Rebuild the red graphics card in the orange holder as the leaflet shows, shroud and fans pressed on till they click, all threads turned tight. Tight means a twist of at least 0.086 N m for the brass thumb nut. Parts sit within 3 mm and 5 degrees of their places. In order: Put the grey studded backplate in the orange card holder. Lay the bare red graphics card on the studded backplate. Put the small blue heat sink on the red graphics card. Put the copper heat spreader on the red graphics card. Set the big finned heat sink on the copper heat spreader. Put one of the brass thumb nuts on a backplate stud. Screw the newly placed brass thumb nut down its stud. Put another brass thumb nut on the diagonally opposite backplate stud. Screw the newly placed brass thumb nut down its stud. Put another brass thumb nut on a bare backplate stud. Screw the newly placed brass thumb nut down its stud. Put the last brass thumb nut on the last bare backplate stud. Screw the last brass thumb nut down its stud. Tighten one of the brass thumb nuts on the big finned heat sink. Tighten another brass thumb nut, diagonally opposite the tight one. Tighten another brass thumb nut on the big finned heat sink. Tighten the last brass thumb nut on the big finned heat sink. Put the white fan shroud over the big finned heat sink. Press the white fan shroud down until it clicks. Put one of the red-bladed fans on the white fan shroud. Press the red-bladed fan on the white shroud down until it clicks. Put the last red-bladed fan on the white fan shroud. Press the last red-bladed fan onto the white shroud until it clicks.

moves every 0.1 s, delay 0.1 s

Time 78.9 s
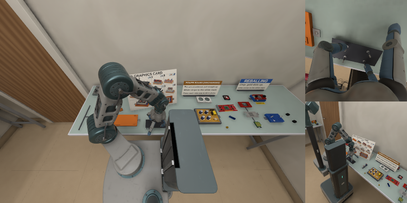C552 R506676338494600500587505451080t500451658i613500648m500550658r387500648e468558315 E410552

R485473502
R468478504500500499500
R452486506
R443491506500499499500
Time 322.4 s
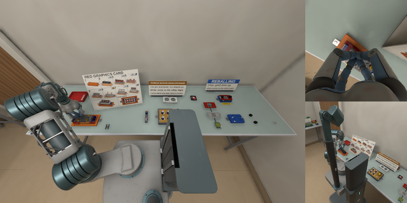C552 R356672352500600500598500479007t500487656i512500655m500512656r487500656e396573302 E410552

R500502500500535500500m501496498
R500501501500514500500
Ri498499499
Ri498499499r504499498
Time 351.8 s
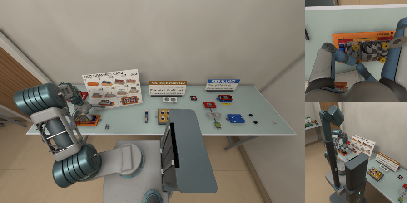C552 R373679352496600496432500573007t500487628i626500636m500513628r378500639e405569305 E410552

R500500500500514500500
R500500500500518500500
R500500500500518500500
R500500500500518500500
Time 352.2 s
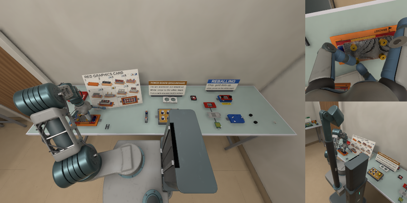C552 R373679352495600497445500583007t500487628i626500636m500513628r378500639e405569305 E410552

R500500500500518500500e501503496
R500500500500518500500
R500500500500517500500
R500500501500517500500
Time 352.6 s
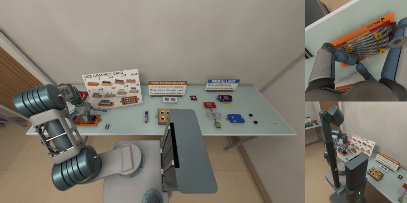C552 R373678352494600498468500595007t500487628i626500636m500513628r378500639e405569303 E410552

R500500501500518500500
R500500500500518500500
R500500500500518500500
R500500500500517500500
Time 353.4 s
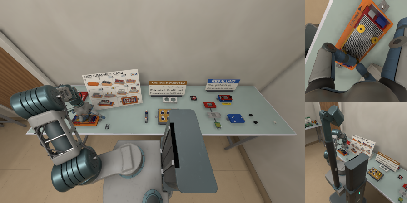C552 R373678352494600501519500598007t500487628i626500636m500513628r378500639e405569302 E410552

R500500501500517500500
R500500501500511500500
hold
hold
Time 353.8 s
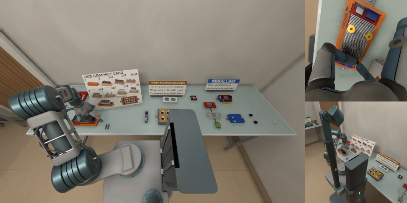C552 R373678352495600503540500592007t500487628i626500636m500513628r378500639e405568301 E410552

Rt500511490m500483482r497500497
Rt500504497m500494495r499500499
Rt500499500m500501500r499500500
Rt500496500m500504500r499500500
Rt500494500m500506500
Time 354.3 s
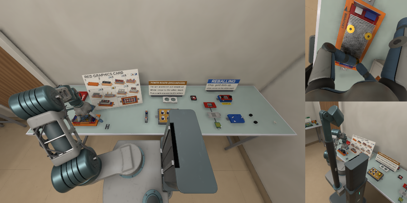C552 R373678352495600503540500591008t500487628i626500636m500513628r377500639e405568301 E410552

Rt500493500i499500501m500507500
Rt500496500r499500499
hold
Ri499500501
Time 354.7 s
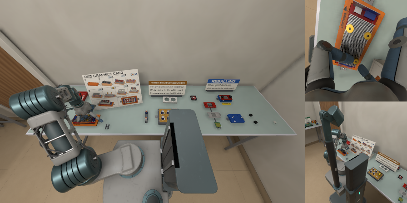C552 R373678352495600503540500592022t500480628i625500637m500520628r377500638e405569301 E410552

Rm500500499
R500499499
R500492499
R500484497500503501500
R500480486501512502500
R500484475502521503500
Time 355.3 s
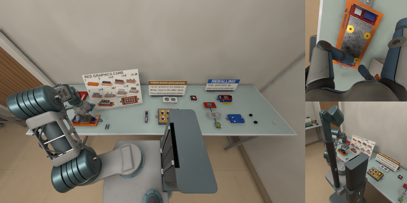C552 R373675351494600503542500591021t500480628i624500638m500520627r376500638e406567300 E410552

R500500475502521503500
R500516483502516503500
R500521492
R500515497
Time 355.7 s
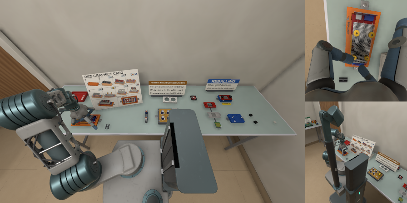C552 R373674343491599508564500576021t500480628i624500638m500520627r376500638e408563291 E410552

R500507499500500500500
hold
hold
hold
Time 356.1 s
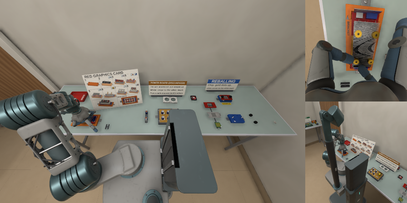C552 R373679342491599508566500575021t500480628i624500638m500520627r376500638e407565292 E410552

Rt500505499m500495500
hold
Rt500505500m500495500
Rt500505500m500495500
Rt500505500m500495500
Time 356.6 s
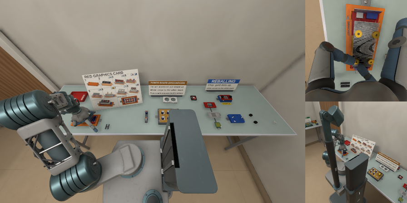C552 R373678342491599508566500575012t500485627i624500638m500516627r376500638e408565292 E410552

Rt500505500m500495500
Rt500499500m500495500
Rt500505494i497500503m500492492r502500502
Rt500510488i494500505m500485483r504500504
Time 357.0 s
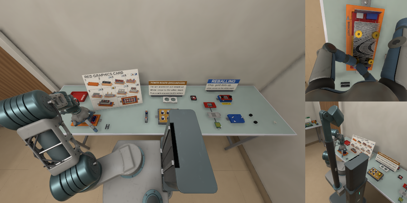C552 R373678342491599508566500575006t500488629i624500638m500512629r376500638e407565292 E410552

Rt500515484i493500506m500481476r507500506
Ri493500506r507500505
Ri493500505r507500505
Ri493500505r507500505
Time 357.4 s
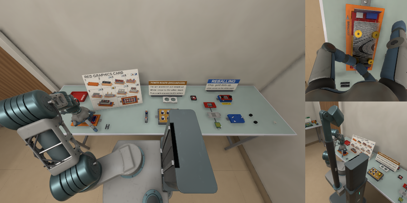C552 R373678342491599508566500575006t500487628i618500644m500512628r382500643e407565292 E410552

Ri493500505r507500505
Ri493500505r507500505
Ri493500505r507500505
Ri494500504r507500504
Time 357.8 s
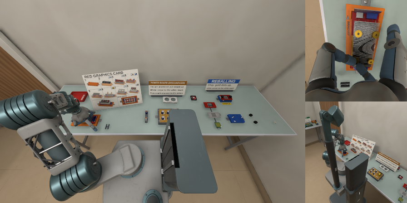C552 R373678342491599508566500575006t500487628i610500650m500512628r390500649e407565292 E410552

Ri497500501r508500504
Ri500500499r506500503
Ri499500500r506500503
Ri495500502
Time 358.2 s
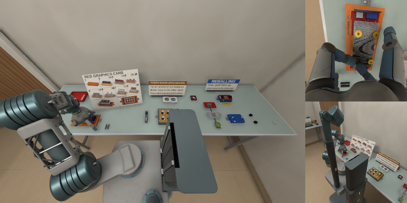C552 R373678342491599508566500575006t500487628i604500653m500512628r399500654e407565292 E410552

Ri493500503
hold
hold
hold
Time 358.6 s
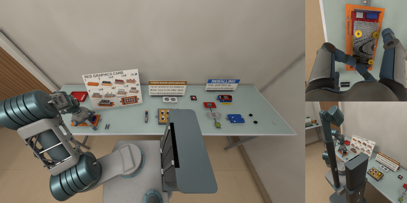C552 R373678342491599508566500575006t500487628i598500655m500512628r402500656e407565292 E410552

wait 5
R500500500500508500500
R500500500500515500500
R500500500500518500500
R500500500500517500500
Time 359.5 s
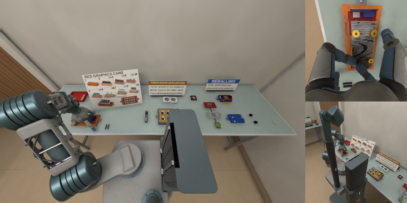C552 R373678342492599509573500568006t500487628i598500655m500512628r402500656e407565292 E410552

R500500500500517500500
R500500500500518500500
R500500500500518500500
R500500501500518500500
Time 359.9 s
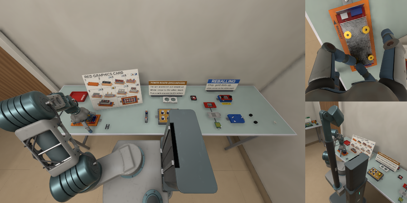C552 R373678342495599511588500547006t500487628i598500655m500512628r402500656e406565291 E410552

R500500501500517500500
R500500501500517500500
R500500501500517500500
R500500501500518500500e499504496
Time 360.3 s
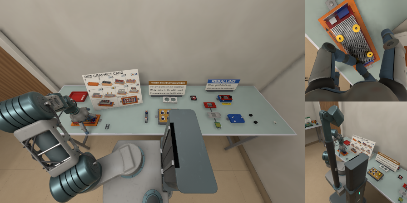C552 R373678342498599512597500523006t500487628i598500655m500512628r402500656e405565290 E410552

R500500501500518500500
R500500501500518500500
R500500501500517500500
R500500501501517500500
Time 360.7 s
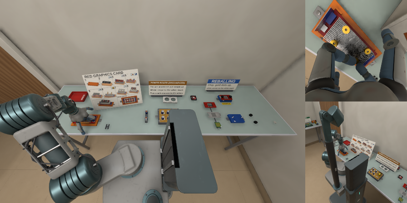C552 R373678342501599512600499497006t500487628i598500655m500512628r402500656e404567290 E410552

R500500501501517500500
R500500501500517500500
R500500501500511500500
hold
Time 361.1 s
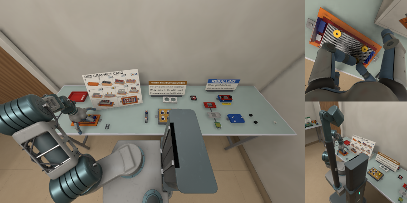C552 R373678342504599512596500473006t500487628i598500655m500512628r402500656e403567289 E410552

hold
hold
hold
hold
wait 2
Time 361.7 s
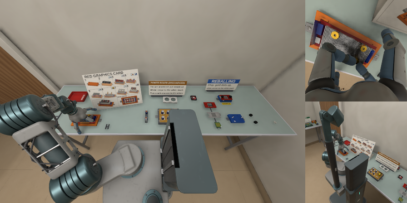C552 R373678342504599512595499469006t500487628i598500655m500512628r402500656e403567289 E410552

hold
R500500501500505501500
R500500501500511501500
R500500501500513500500
R500500501500514500500
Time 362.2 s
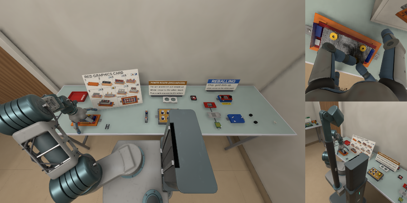C552 R373678342505599512592500462006t500487628i598500655m500512628r402500656e403567289 E410552

R500500501500514500500
R500500501500513500500
R500500501500508500500
hold
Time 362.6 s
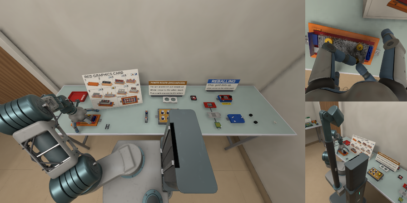C552 R373678342507599510583500444006t500487628i598500655m500512628r402500656e402568290 E410552

hold
hold
hold
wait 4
Rt500508493m500489489
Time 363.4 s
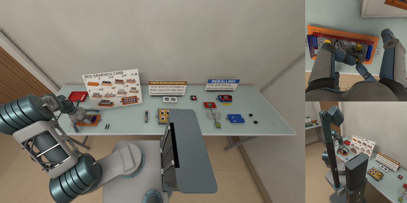C552 R373678342507599510581500442006t500487628i598500655m500512628r402500656e401568290 E410552

Rt500500499m500500499
Rt500498500m500502500
Rt500495500m500505500
Rt500493500i507500496m500509500r492500496
Ri516500491m500507500r483500490
Ri516500490m500504500r482500489
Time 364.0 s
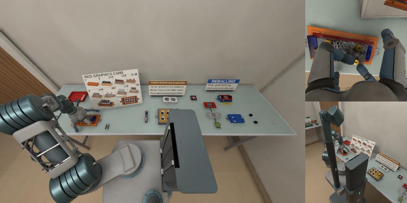C552 R373678342507599510581500442015t500483628i599500655m500516628r401500655e401568290 E410552

Ri517500489r484500489
Ri512500491r488500491
Ri509500493r492500493
R500500500499496500500i505500496
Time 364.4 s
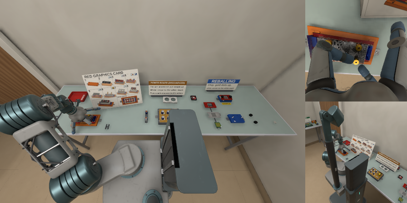C552 R373678342507599510582500442021t500480627i619500642m500520628r381500643e401568290 E410552

R500500500499490500500
R501500500499481500500r499500499
R501500500498470501500r499500499
R500500500498461501500
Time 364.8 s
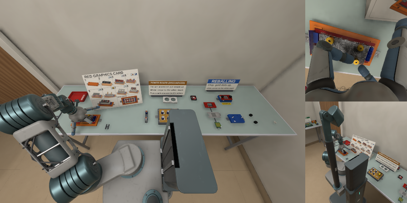C552 R373678342506599510589499455021t500480627i624500638m500520628r377500639e402568290 E410552

R500500501499456501500
R500500500499454501500
R500500500500453501500
R501500500501455501500
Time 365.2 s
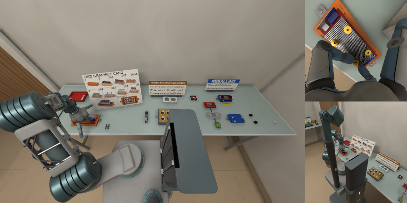C552 R373678342499600509599500514021t500480627i624500638m500520628r376500639e405566291 E410552

R500500500502459501500e507501498
R500499500502467501500
R500500500501477500500
R500501501501487500500
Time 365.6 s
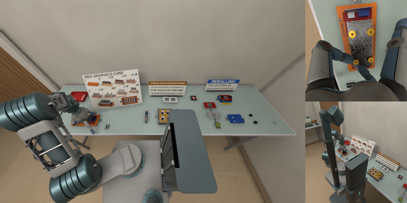C552 R373679342492599509575500567021t500480627i624500638m500520628r376500638e407566291 E410552

R500500500500494500500
hold
hold
hold
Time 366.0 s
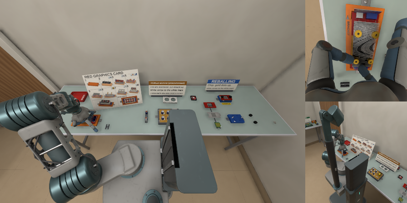C552 R373679342491599508566500575021t500480627i624500638m500520628r376500638e408566292 E410552

Rt500505500m500495500
hold
Rt500505500m500495500
Rt500505500m500495500
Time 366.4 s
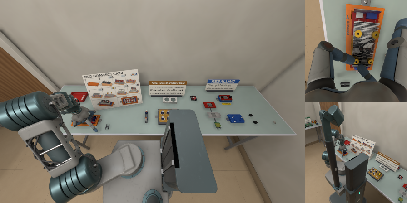C552 R373679342491599508566500575015t500483627i624500638m500517628r376500638e408566292 E410552

Rt500505500m500495500
Rt500505500m500495500
Rt500499500m500495500
Rt500505495i499500501m500492492r501500501
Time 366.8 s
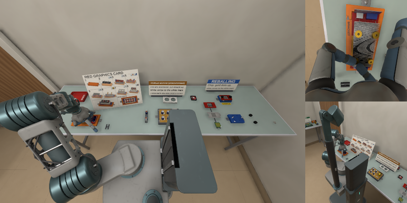C552 R373679342491599508566500575006t500488628i624500638m500513629r376500638e408566291 E410552

R500502501t500511488i496500504m500485482r504500504
Rt500515483i493500506m500481475r507500506
Rt500515484i493500506r507500506
Ri493500506m500480476r507500506
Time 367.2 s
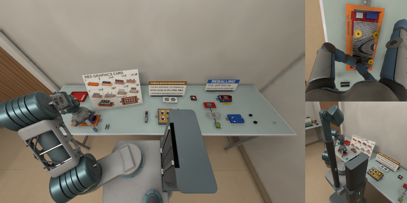C552 R373679342491599508566500575006t500487628i621500641m500512628r380500641e408566292 E410552

Ri493500505r507500505
Ri494500505r506500505
Ri495500504r505500504
Ri494500504r506500504
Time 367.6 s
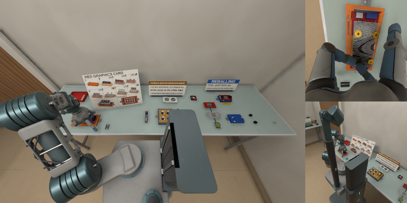C552 R373679342491599508566500575006t500487628i612500648m500512628r388500648e408566292 E410552

Ri498500501r502500501
hold
Ri498500501r502500501
Ri496500503r504500502
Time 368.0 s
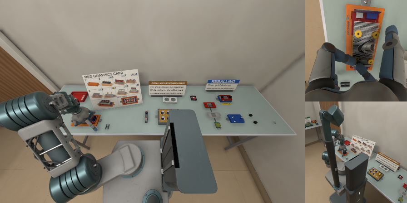C552 R373679342491599508566500575006t500487628i608500650m500512628r392500650e408566292 E410552

Ri495500503r505500503
hold
Rt500515485i501500499r505500502
Ri500500499r503500501
Ri498500501r503500501
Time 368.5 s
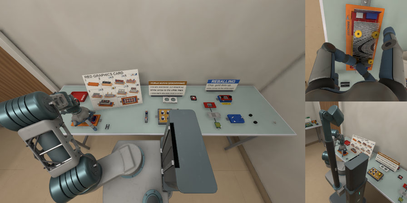C552 R373679342491599508566500575006t500487628i604500653m500512628r397500654e408566292 E410552

Ri496500502r504500502
Ri495500503
hold
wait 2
R500501500500508500500
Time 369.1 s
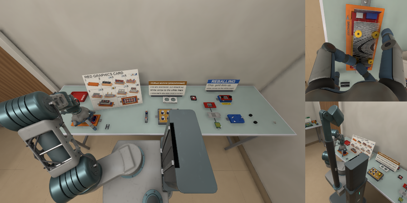C552 R373679342491599508566500575006t500487628i599500656m500512628r403500656e408566292 E410552

R500501500500515500500
R500501500500518500500
R500501501500518500500
R500501501500518500500
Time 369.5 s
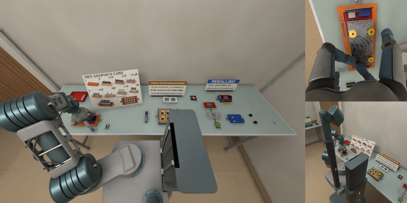C552 R373679342493599510579500561006t500487628i599500656m500512628r403500656e407566291 E410552

R500501501500518500500
R500501501500518500500
R500501501500518500500
R500501501500518500500
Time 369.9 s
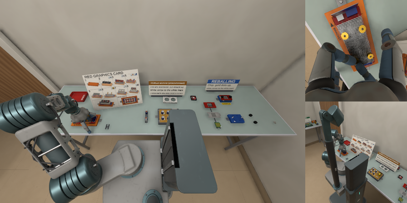C552 R373679342495599511592500539006t500487628i599500656m500512628r403500656e406566290 E410552

R500501501500518500500
R500501501500518500500
R500501501500518500500
R500501501500518500500
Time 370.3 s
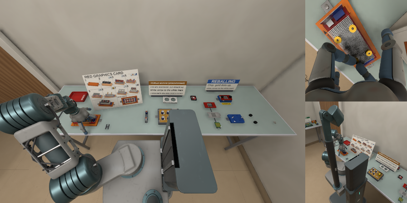C552 R373679342498599512599500514006t500487628i599500656m500512628r403500656e405566290 E410552

R500501501500518500500
R500501501500518500500
R500501501500517500500
R500501501500512500500
